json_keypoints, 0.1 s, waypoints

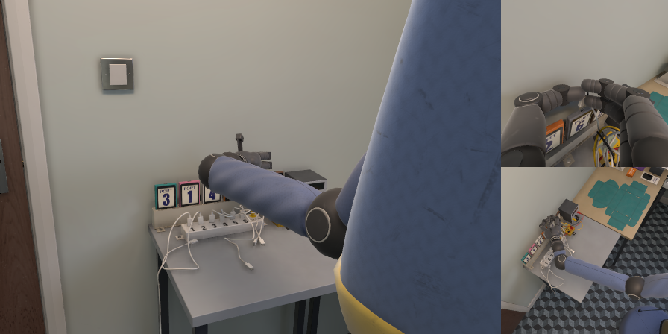R 986 -598 188, 48 -85 -21, -85 -51 12, 0, tips 0 -11 158, 15 4 158, -15 11 161. Base. Camera 47 349 602, 67 -67 -31, -70 -72 4
{"arm": {"points": [928.2, -495.7, 213.4, 994.7, -592.5, 186.7, 977.8, -602.7, 189.1], "thumb": [0.0, -10.6, 158.0], "index": [15.2, 4.0, 158.0], "middle": [-15.2, 10.7, 161.4]}, "base": [0.0, 0.0, 0.000]}

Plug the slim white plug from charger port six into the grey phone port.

{"arm": {"points": [927.4, -496.5, 207.8, 993.0, -594.2, 182.6, 975.8, -604.3, 184.9], "thumb": [0.0, -1.6, 152.0], "index": [15.2, 0.0, 155.2], "middle": [-15.2, -0.4, 155.2]}}
